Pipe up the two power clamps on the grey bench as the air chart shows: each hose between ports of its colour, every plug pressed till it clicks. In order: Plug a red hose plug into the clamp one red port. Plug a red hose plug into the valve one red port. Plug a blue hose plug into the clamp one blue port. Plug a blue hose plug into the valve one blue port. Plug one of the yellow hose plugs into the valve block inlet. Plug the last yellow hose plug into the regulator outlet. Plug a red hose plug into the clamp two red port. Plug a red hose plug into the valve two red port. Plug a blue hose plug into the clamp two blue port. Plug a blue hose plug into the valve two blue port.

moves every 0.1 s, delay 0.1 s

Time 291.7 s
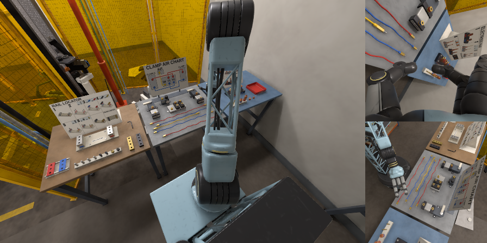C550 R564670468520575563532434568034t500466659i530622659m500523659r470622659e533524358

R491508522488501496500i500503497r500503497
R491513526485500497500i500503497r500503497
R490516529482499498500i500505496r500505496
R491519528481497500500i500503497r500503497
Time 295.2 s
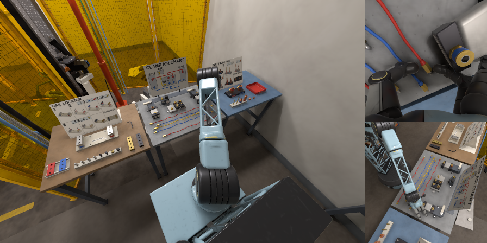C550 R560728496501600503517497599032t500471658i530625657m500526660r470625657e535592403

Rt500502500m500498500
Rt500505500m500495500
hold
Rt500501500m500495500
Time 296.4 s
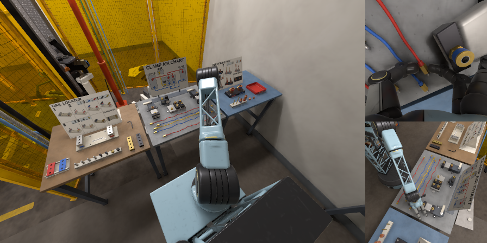C550 R560728496501600504517496599018t500472658i530625657m500513660r470625657e535592403

Ri500495504m500495497r500495504
Rt500506498i500495504r500495504
Ri500497503r500497503
Rt500505499i500497503m500496499r500497503
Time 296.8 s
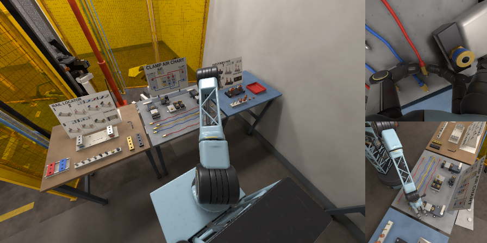C550 R560728496501600504517496599013t500475657i530620661m500511659r470620661e535592403

R500500500
R500494500e496496499
R500487500
R500482500t500505499m500495498r500499501
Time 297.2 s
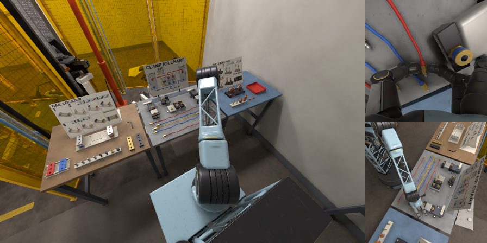C550 R560726496501600504517496599010t500477658i530618663m500510660r470618663e534590402

R500482500i500498501m500494497r500498501
R500489500t500505498i500496503m500493497r500497502
Rt500506497i500495504m500492496r500496503
Ri500493505m500491496r500493505
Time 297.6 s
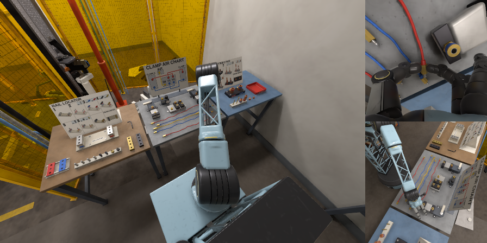C550 R560721496501600504517496599008t500478658i530615665m500510660r470615665e533586401

Rt500507497m500490495
hold
R500487500500502505500t500508497i500496502m500489494r500496503
R501467500501504512500t500508496i500495503m500488493r500495503
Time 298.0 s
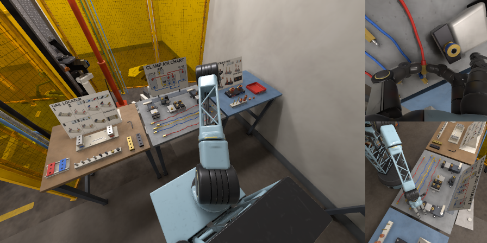C550 R560719496498600504518497598008t500478658i530608669m500509660r470609669e535585400

R503454500502505516500t500509496i500494503m500487493r500496502
R502453499503506518500i500495503m500486492r500499501
R500459499503507518500t500510495i500497501m500486491r500499500
R500462498504507518500i500501500m500485491
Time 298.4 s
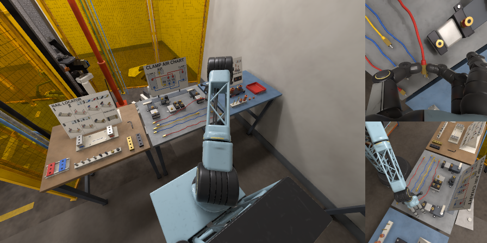C550 R560701496476597509527498596007t500479658i530602673m500509660r470605672e549573395

R499467497504507518500i500502499m500484490r500502499
R498470498505508517500t500511494i500503498m500483489r500502499
R497475499505509516500r500501499
R497478500506509516500i500502499m500482488r500501499
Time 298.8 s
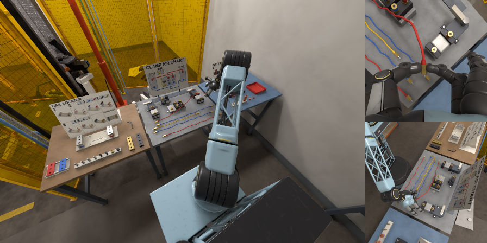C550 R558689496458589518537498593007t500479658i530604671m500509660r470606671e559567390

R497483501507510516500t500512493r500500499
R497487502507510516500t500513493m500481487r500499500
R495491503508510515500i500498501m500480487
R494493505508510515500
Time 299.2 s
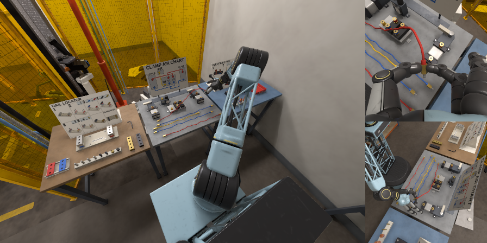C550 R556682497442574535551499586007t500479658i530606671m500509660r470605671e574562382

R494497507509510514500t500514492i500498501m500479485r500499501e529506490
R495501510510510513500
R494504512510511513500t500515491i500498501m500478484r500497502
R494507514510511513500
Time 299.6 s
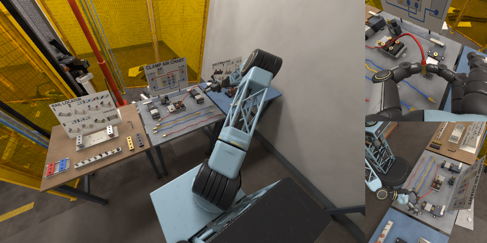C550 R553681502437557553564499577007t500479658i530604672m500509660r470604672e586566379

R494509516511510513500i500497501m500476483r500497502
R493513519512510512500
R493515522513510512500t500516490i500498501m500475482r500498501
R493517525513510512500
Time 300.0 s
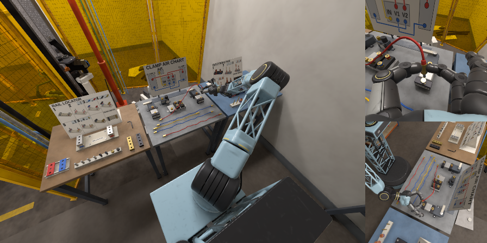C550 R550684509437539567573499569007t500479658i530601673m500509660r470601673e597577378

R494519528513510511500t500517490i500498502m500474481r500497501e517559508
R493521530513510510500e506561513
R492523534514510510500t500518489i500497501m500473479r500498501e493562518
R493525537514509510500e475560526
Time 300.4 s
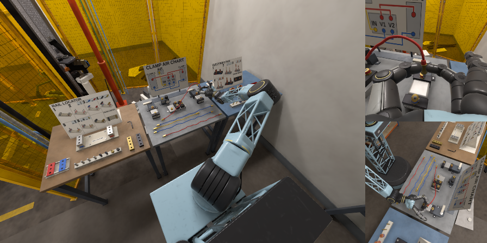C550 R547693524443513581582499557007t500479658i530598675m500509660r470598675e603607383

R488523526511507508500t500519488i500497501m500472478r500498501e472546523
R479517503507505504500e484524512
R481508490e497507502
R490503492i500499501r500498501
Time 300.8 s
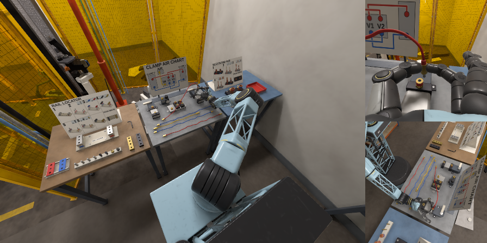C550 R542700529448500585585499552007t500479658i530596676m500509660r470597675e595618389

hold
Rt500516490i500497501m500476482r500497501
Rt500513493i500494502m500480487r500494503
R499500500t500509495m500485490
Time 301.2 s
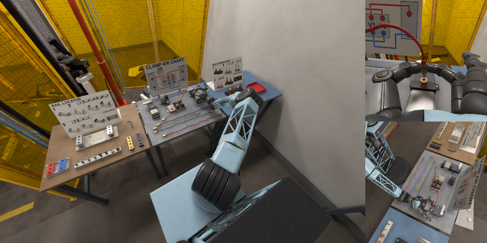C550 R540700528449500586586499551007t500479658i530592677m500509660r470593677e595618389

Ri500499501m500485491r500498501
R499500500i500502499r500501499
R499500500
R499500500i500502499r500503499
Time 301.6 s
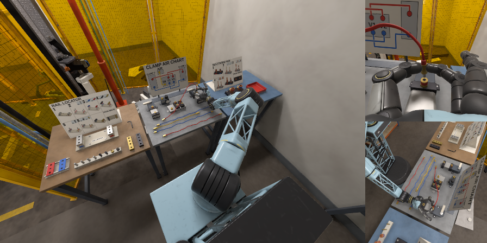C550 R540700528449500586586499551007t500479658i530592677m500509661r470592677e595618389

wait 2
R501503499499500501500
R502506498499500502500
R502508498
R501507500
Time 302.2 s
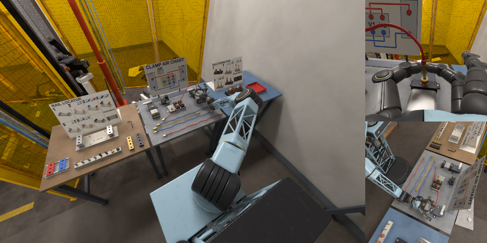C550 R540702527449500586586501551007t500479658i530594677m500509661r470594677e595620389

R500506501
R499507501
R500509500t500511494i500501500m500482488r500501499
R500512500t500513493m500480486
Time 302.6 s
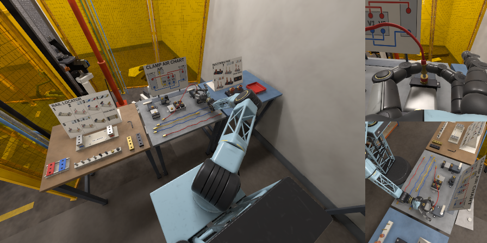C550 R540703528449499586586501551007t500479658i530594677m500509661r470594677e595622390

R500514499t500515492m500477484
R500515499t500516490m500475481
R500514500t500518489m500473480
R499515500t500519488m500472479
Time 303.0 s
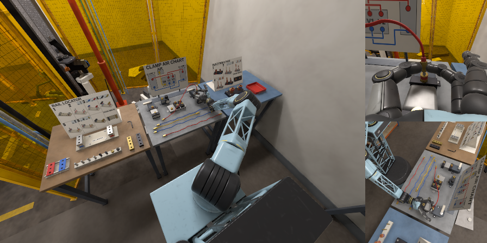C550 R540705528449499586586501551007t500479658i530595676m500509660r470595676e594624390

hold
hold
hold
R500505500
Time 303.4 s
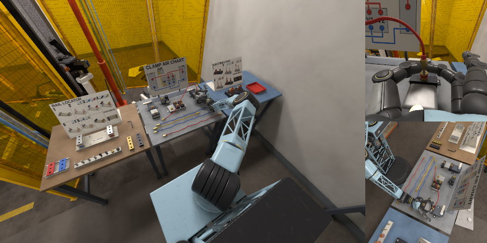C550 R540706529449499586586501551007t500479658i530595676m500509660r470595676e594624391

R500499500
R500498500
hold
Rt500516491i500498500m500476483r500498501
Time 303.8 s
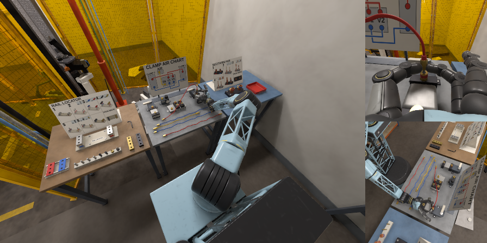C550 R540706528449500586586501551006t500479658i530595676m500509661r470595676e595623390

Rt500512493i500495502m500480487r500494502
Rt500509495m500486491
Ri500499501r500499501
Ri500502499r500502499
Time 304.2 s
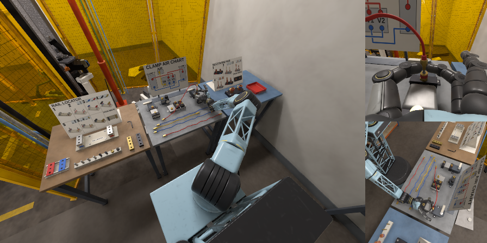C550 R541705528449500586586501551007t500479658i530591678m500509661r470590678e595623390

R501499499
Ri500502499r500502499
hold
R499500500
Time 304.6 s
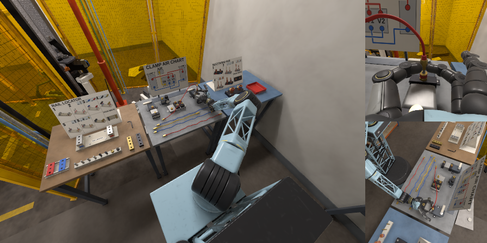C550 R541705528449500586586501551007t500479658i530593677m500509661r470593676e595623389

hold
R500501500
R500502500
R500503499
R500503499
R501504499i500501499m500484490r500501500
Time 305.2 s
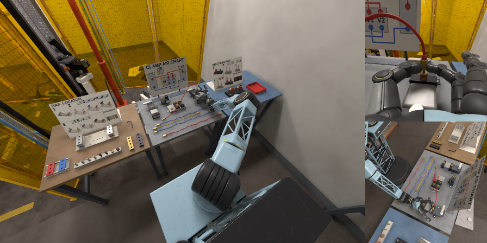C550 R541706528449500586586501551007t500479658i530593677m500509661r470593676e595623390

R501506499t500511494m500481488
R501506499t500513493m500479485
R501505499t500515491i500501500m500476482
R501505498t500517490m500474480
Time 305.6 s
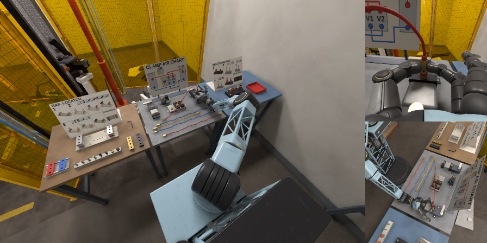C550 R541707528449499586586501551007t500479658i530594676m500509661r470595676e594625390

Rt500519488m500471477
Rt500518489
hold
hold
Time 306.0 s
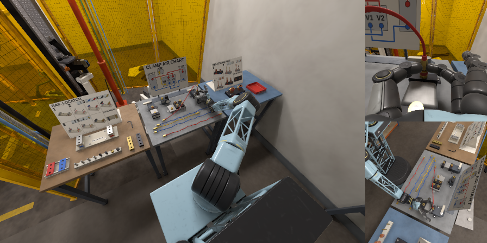C550 R541708528449499586586501551007t500480658i530595676m500509661r470595676e594625390

R501500499
R501498499
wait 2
Rt500510495m500484490
R501499499t500499500m500499500
